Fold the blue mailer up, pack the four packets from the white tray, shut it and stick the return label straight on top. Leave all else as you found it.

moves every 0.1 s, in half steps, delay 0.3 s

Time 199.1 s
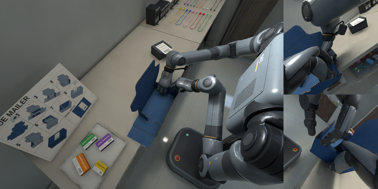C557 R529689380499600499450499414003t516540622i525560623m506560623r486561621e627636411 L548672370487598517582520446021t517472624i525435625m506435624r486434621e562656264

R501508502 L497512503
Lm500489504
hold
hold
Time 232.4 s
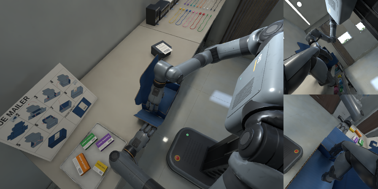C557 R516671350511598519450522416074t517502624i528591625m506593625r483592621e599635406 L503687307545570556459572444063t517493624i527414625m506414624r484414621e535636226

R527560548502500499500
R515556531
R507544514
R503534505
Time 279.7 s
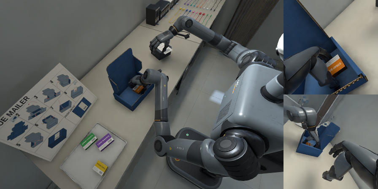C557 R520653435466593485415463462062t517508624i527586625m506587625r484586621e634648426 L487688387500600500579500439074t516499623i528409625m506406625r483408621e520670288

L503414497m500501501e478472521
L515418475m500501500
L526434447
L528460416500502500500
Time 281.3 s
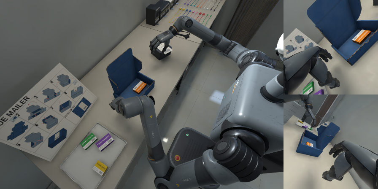C557 R520653435466593485415463463062t517508624i527586625m506587625r484586621e634648426 L466664329498600500564501423073t516498623i528409625m506408624r483408621e519672253

L457508394498560506500
L457508394499562504500
L459510394499560504500e480458464
L459508394498560506500e477438453
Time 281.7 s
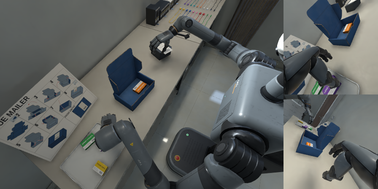C557 R520653435466593485415463462062t517508624i527586625m506587625r484586621e634648426 L457666305494600500526502404073t516498623i528409625m506408624r483408621e522669238

L459508394498560506500e473414443
L461512395499558504500e472406449
L465520406499552504500e474414466
L476536440499532504500e486448482
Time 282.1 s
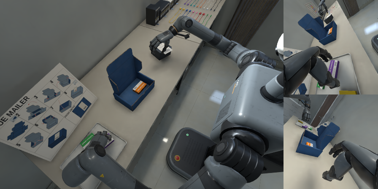C557 R520653435466593485415463463062t517508624i527586625m506587625r484586621e634648426 L447668282490599503480502402073t516498623i528409625m506408624r483408621e519659229

L489550472499514502500e497486495
R502500501 L498536493
L500512500498502501500
hold
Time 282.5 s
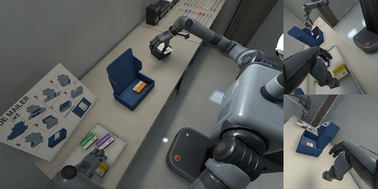C557 R520653435466593485415463462062t517508624i527586625m506587625r484586621e634648426 L441674266489599506451500413073t516498623i528409625m506408624r483408621e514642221

L500500500500500500500
L500500500
L499502502t501497500i500502500m500503500r500502500
L498514501t501495500i500505500m500505500r500505500
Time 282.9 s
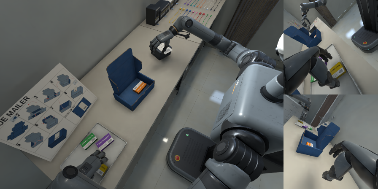C557 R520653435466593485415463462062t517508624i527586625m506587625r484586621e634648426 L441677265489599506450499414073t516498623i528409625m506408624r483408621e514642221

L496528501t500495500m500505500
L498532501t500495500i500505500m500505500r500505500
L498530501t500495500i500505500m500505500r500505500
L500528500t500495500i500505500m500505500r500505500
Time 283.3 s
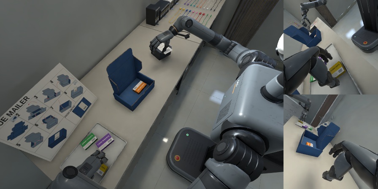C557 R520653435466593485415463462062t517508624i527586625m506587625r484586621e635648426 L440679265489599506450500413067t517495623i527412625m506412624r484411621e514643222

L502524501t500495500i500505500m500505500r500505500
L502514501t500496500i500505500m500505500r500505500
L500504500t500496500i500505500m500505500r500505500
Lt500496500i500505500m500505500r500505500
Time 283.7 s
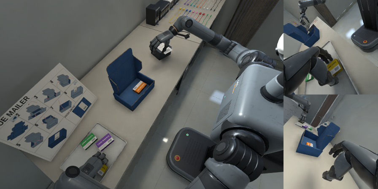C557 R520653435466593485415463462062t517508624i527586625m506587625r484586621e635648426 L440686266489599506450500413056t517490624i527418625m506417624r484417621e514645223

Lt500496500i500505500m500505500r500505500
R498500499 L499502498500498500500t500496500i500505500m500505500r500505500
Lt500496500i500505500m500505500r500505500
Lt500501500i499506500m500499500r500505500
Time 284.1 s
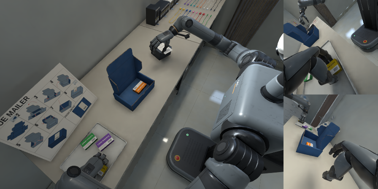C557 R520653435466593485415463462062t517508624i527586625m506587625r484586621e635648426 L440687266489599506450500413046t517485624i526422625m506423624r485423621e514646223

L501502498m500499500r500501500
Li499506500
Lt500495499i500502499m500502499r500501500
Lt500489499i500505499m500504499
L499498498t501483498i499508498m500505499r500503499
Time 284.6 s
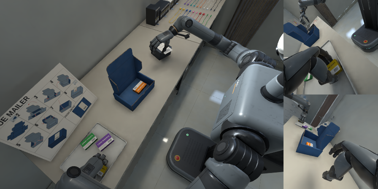C557 R520653435466593485415463463062t517508624i527586625m506587625r484586621e634648426 L440687266489599506451500413044t517486624i526425625m506425625r485428621e515646223

L501482498t501483498i499510498m500505499
L500460500i499511498m500505499r500503499
L501434504t501484497m500505499
R502500501 L502418515500494500500
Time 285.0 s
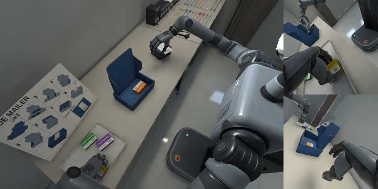C557 R520653435466593485415463462062t517508624i527586625m506587625r484586621e634648426 L440687265489599506451500413040t517483623i526426625m506426624r485427621e515646223

L517430546498474499500i499510498
L533452579498456499500
L542474600500444500500
L545488611502438501500
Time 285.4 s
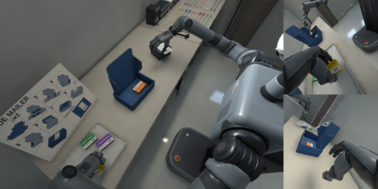C557 R520653435466593485415463462062t517508624i527586625m506587625r484586621e634648426 L440674267489599506452500412040t517483624i526427625m506427624r485428621e514642221

L546494615501436502500
L546494615499436502500
L548494618502434501500
L548492618502436501500
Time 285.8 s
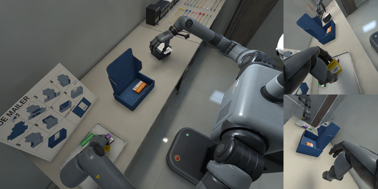C557 R520653435466593485415463462062t517508624i527586625m506587625r484586621e634648426 L449667287488599500490499401039t517483624i526427625m506427624r485428621e519645217

L548492618501436502500
L546494615501438502500
L553494615501446502500
L560494611501456502500
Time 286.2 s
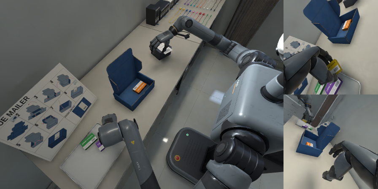C557 R520653435466593485415463462062t517508624i527586625m506587625r484586621e634648426 L459665312490599494537498407039t517483624i526427625m506427624r485428621e517646220

L569496607501470502500
L568500603501480502500
L546502601502488501500
L516504597500494500500
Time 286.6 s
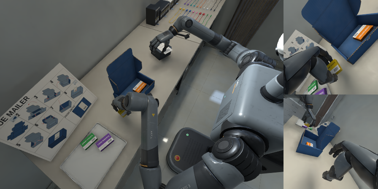C557 R520654435466593485415463462062t517508624i527586625m506587625r484586621e634648426 L470664336492599490572499430039t517483624i526427625m506427624r485428621e506650241

L485506589
L468508576
L476506543502500501500
L490502514
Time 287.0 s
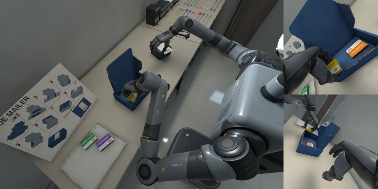C557 R520653435466593485415463462062t517508624i527586625m506587625r484586621e634648426 L480665361493599490579499439039t517483624i526427625m506427624r485428621e500651269

hold
hold
L496528501
L495556503
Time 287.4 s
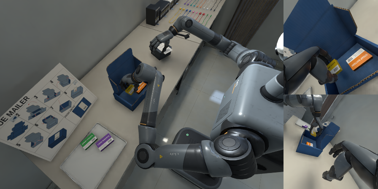C557 R520654435466593485415463463062t517508624i527586625m506587625r484586621e634648426 L476666369493599490579499439039t517483624i526427625m506427624r485428621e500650274

L495566505
L495562505
L497556503
L498548501
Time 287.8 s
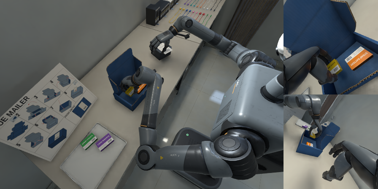C557 R520654435466593485415463462062t517508624i527586625m506587625r484586621e634648426 L475672369493599490579500439039t517483624i526427625m506427624r485428621e501653272

L498536499
L498524499
L500512500
hold
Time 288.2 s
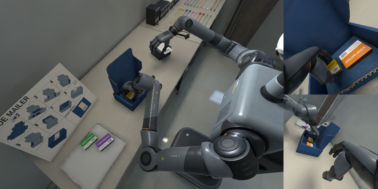C557 R520653435466593485415463462062t517508624i527586625m506587625r484586621e634648426 L474684370493599490579500439039t517483624i526427625m506427624r485428621e504657271

hold
Lt500492499i500505499m500503499r500501500
Lt500501500i500501500m500501500r500501500
Li500499500m500499500r500499500
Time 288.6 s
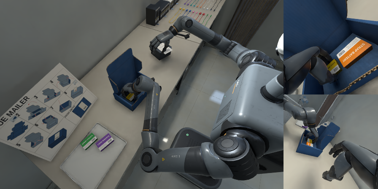C557 R520653435466593485415463462062t517508624i527586625m506587625r484586621e634648426 L474687370493599490579500439040t517483624i526427625m506427624r485428621e504658271

Lt500501500i500498500m500498500r500498500
Lt500501500i500497500m500497500r500497500
Lt500502500i500496500m500497500r500496500
Lt500507500i501489500m500491500r499490500
Lt500511500i502482500m500486500r499485500
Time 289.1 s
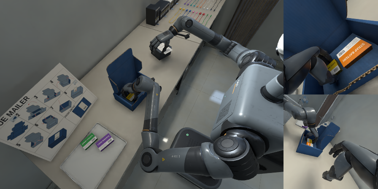C557 R520653435466593485415463462062t517508624i527586625m506587625r484586621e634648426 L474687370493599490579500439044t517486624i526426625m506426624r485427621e504658271

Lt500515500i502475499m500483500r498483500
Lt500517500i503473497m500482500r498482500
Lt500516498i502479495m500482500r499484500
L501500498i501493499m500487500r499490500
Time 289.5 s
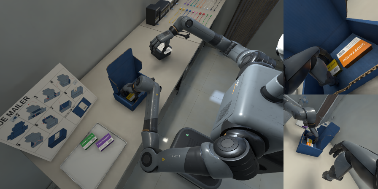C557 R520653435466593485415463462062t517508624i527586625m506587625r484586621e634648426 L474687370493599490579500439064t517494624i527412625m506414625r484414621e504658271

Li500503502r499493500
hold
hold
hold
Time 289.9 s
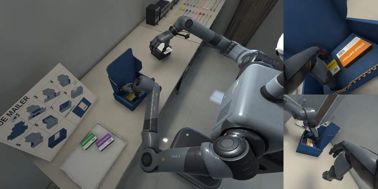C557 R520653435466593485415463462062t517508624i527586625m506587625r484586621e634648426 L474688370493599490579500439096t517511622i529390622m506394625r482396621e504658271

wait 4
L499500502
hold
L500488500
L500466500
L500440500
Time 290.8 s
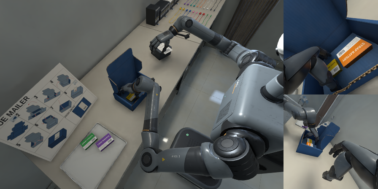C557 R520653435466593485415463462062t517508624i527586625m506587625r484586621e634648426 L474688370493599490579500439096t517512622i529395624m506393625r482393621e504658271

L502418501e480468513
L508414484
L525426453
L529452421498498499500
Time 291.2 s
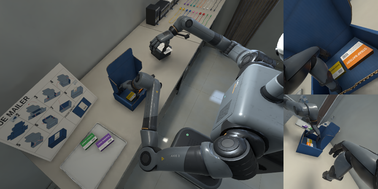C557 R520654435466593485415463462062t517508624i527586625m506587625r484586621e634648426 L474678370493599491579500439096t517512622i529395624m506393625r482393621e503656272

L520476398500496500500
R499498498 L494492389501492498500
L458500392499486498500
L430504403501478498500e516490422
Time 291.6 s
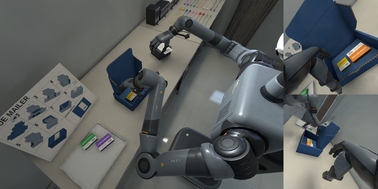C557 R520653435466593485415463463062t517508624i527586625m506587625r484586621e634648426 L479664358492599491580500439096t517512622i529395624m506393625r482393621e501652266

R501502502 L417506412502466501500e514488438
L417506423502454501500
L421506432504444501500
L423510441504438501500
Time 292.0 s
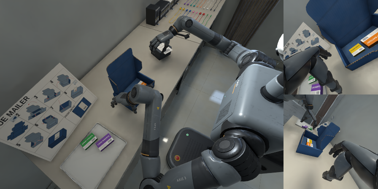C557 R520653435466593485415463462062t517508624i527586625m506587625r484586621e634648426 L468664335494599491587501451096t517512622i529395624m506393625r482393621e505653246

L423510445504438501500
L423508445504438501500
L424508443504438501500
L425510445503438503500e486492523
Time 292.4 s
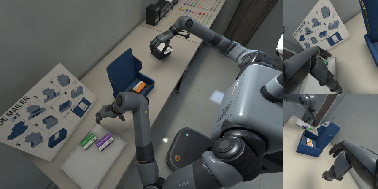C557 R520653435466593485415463462062t517508624i527586625m506587625r484586621e635648426 L451666321498600493600501491096t517512622i529395624m506393625r482393621e506652242

R498498499 L424510443503436503500
R498498499 L424510443503438503500
L425516445505440503500
L439530455504450501500
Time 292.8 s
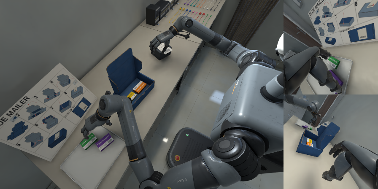C557 R520653435466593485415463463062t517508624i527586625m506587625r484586621e635648426 L434668308500600496593501538096t517512622i529395624m506393625r482393621e504652246

L467548475502472501500
L488546491499490502500
L496524499
L499504502499500502500
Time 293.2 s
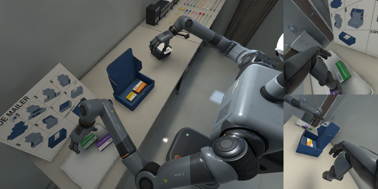C557 R520653435466593485415463462062t517508624i527586625m506587625r484586621e634648426 L420673298501600501571499571096t517512622i529395624m506393625r482393621e501650254

R502500501
hold
hold
hold
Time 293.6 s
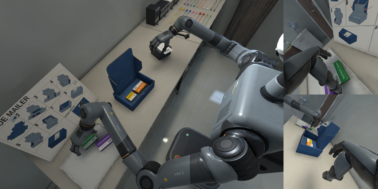C557 R520653435466593485415463462062t517508624i527586625m506587625r484586621e634648426 L419677297500600500569500572096t517512622i529395624m506393625r482393621e501652255

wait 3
L500500500
hold
L502504501
L504520501500498500500
L506532502
L504534501
L502532501e505506495
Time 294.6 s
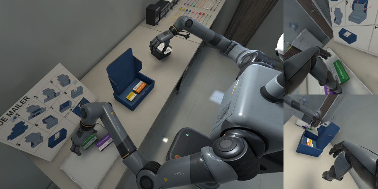C557 R520653435466593485415463462062t517508624i527586625m506587625r484586621e634648426 L419678297500600500569500572096t517512622i529395624m506393625r482393621e502652255

L500530500
L500524500
hold
L502506501
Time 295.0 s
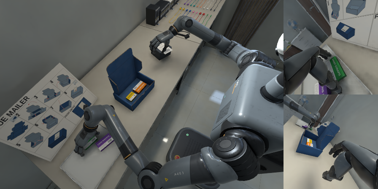C557 R520653435466593485415463462062t517508624i527586625m506587625r484586621e634648426 L420687298500600500568500573096t517512622i529395624m506393625r482393621e503654255

hold
hold
L499504498m500501500
R498500499
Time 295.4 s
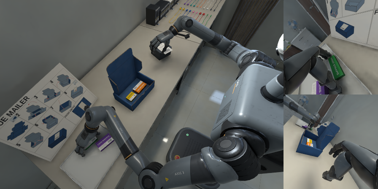C557 R520653435466593485415463462062t517508624i527586625m506587625r484586621e634648426 L420688298500600500568500573096t517512622i529395624m506392624r482393621e504655255

Lm500501501
Lm500501501
hold
Lt500489502i499505501m500505500r500505500
L500500500
Lm500505500
Lt500495500i500501499m500506500r500504499
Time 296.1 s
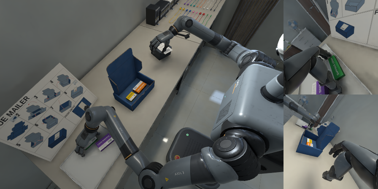C557 R520653435466593485415463463062t517508624i527586625m506587625r484586621e634648426 L420688298500600500568501573096t517512622i529395624m506393625r482393621e504655255

L499500502t500496500i500500499m500506501
Lt500502500i501495499m500506501r500504500
Lm500506500r501506500
Lm500505500
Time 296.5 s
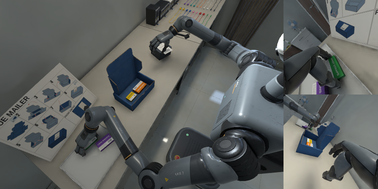C557 R520653435466593485415463462062t517508624i527586625m506587625r484586621e634648426 L420688298500600500568500573084t517501624i528403626m506399624r483401621e503655255

Lm500505500r500505500
Lm500505500r500505500
Lr500505500
Lm500505500r500505500
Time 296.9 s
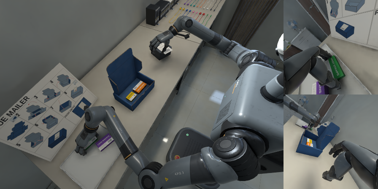C557 R520653435466593485415463462062t517508624i527586625m506587625r484586621e634648426 L420688298500600500568500573086t516504624i528399625m506402624r483406621e503655255

Lm500505500r500505500
Lm500506500r500505500
L502492501r500505500
L502474501m500505501r500505500
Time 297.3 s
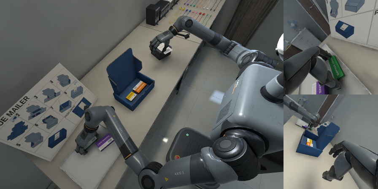C557 R520653435466593485415463462062t517508624i527586625m506587625r484586621e634648426 L420688298500600500568500573085t516504624i529399625m506406624r484412621e503655255

L500450500t500496501i500499500m500500501r499493500
L501428498t500489502i500503501m500501500
L514424508500512500500t500483502i500507502m500503500
L538436529500532500500t500485501i500508502m500506499e499488473
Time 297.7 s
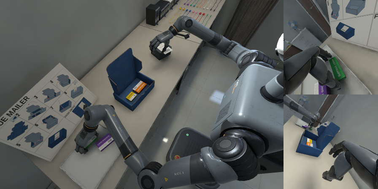C557 R520653435466593485415463462062t517508624i527586625m506587625r484586621e634648426 L420684298500600500568500573083t517505624i529399625m506410625r484418621e503654255

L559456542501548498500t500489500m500509499
L570476549501558498500m500511499
L573490552501560498500m500510499
L575494555501560498500t500488501r500501500
